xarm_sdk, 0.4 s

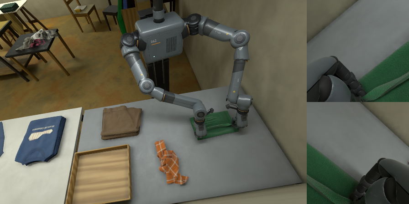R 610 67 41, -26 3 -97, 96 -13 -26, 0, tips 16 34 125, 24 50 125, 6 51 125, -13 47 121. L 641 312 44, -25 4 -97, -96 12 25, 0, tips 16 -37 124, 24 -53 125, 6 -53 126, -13 -48 121. Base. Camera 896 -260 999, -56 9 -82, 30 95 -10
right.set_servo_cartesian([609.7, 66.6, 41.3, -165.1, 0.5, 82.3])
right.set_gripper_position(0)
right.move_thumb(16.2, 34.4, 124.6)
right.move_index(23.7, 50.3, 124.8)
right.move_middle(5.6, 51.4, 124.9)
right.move_ring(-12.6, 47.4, 120.8)
left.set_servo_cartesian([640.5, 312.5, 44.1, 165.5, 0.3, -97.0])
left.set_gripper_position(0)
left.move_thumb(16.5, -37.2, 124.1)
left.move_index(24.0, -52.6, 125.0)
left.move_middle(5.6, -52.9, 125.5)
left.move_ring(-12.6, -47.8, 120.8)
base.move(0.0, 0.0, 0.0)

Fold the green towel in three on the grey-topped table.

right.set_servo_cartesian([612.0, 66.6, 39.1, -164.7, 0.7, 82.3])
right.move_thumb(22.2, 75.3, 104.5)
right.move_index(21.7, 28.7, 113.8)
right.move_middle(5.6, 39.7, 118.7)
right.move_ring(-13.1, 48.1, 120.8)
left.set_servo_cartesian([642.5, 312.4, 41.9, 165.4, 0.3, -97.0])
left.move_thumb(22.4, -74.9, 104.2)
left.move_index(22.0, -31.5, 114.0)
left.move_middle(5.6, -40.2, 119.2)
left.move_ring(-13.0, -47.7, 120.8)
